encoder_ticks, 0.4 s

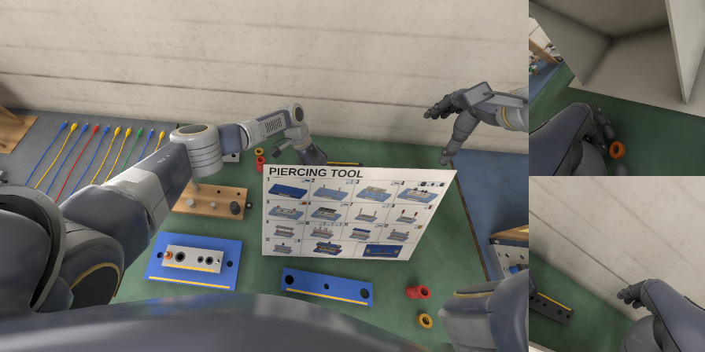R joints 70 64 -54 120 59 -101 27, 432 -301 325, 0 0 -100, 100 0 0, 96, tips 15 -12 123, 21 106 124, 4 106 125, -13 107 122, -28 104 102. L joints -11 59 -76 23 105 -69 -100, 485 -90 -3, 0 0 -100, 50 86 0, 22, tips 16 -21 107, 17 -72 107, 7 -43 74, -10 -40 66, -22 -39 59. Torso joints 711. Base. Head 8 62. Camera 98 7 693, 46 7 -88, 14 -99 0
2844,2772,1436,3414,2716,897,2357,96,15,-12,123,21,106,124,4,106,125,-13,107,122,-28,104,102,1918,2723,1188,2306,3240,1264,905,22,16,-21,107,17,-72,107,7,-43,74,-10,-40,66,-22,-39,59,711,0,0,2048,2139,2752

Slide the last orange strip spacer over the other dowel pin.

2844,2773,1435,3413,2715,897,2357,96,15,-12,123,21,106,124,4,106,125,-13,107,122,-28,104,102,1915,2721,1190,2300,3241,1266,899,14,17,-25,106,18,-65,108,7,-43,74,-10,-41,65,-22,-39,59,711,0,0,2048,2139,2752
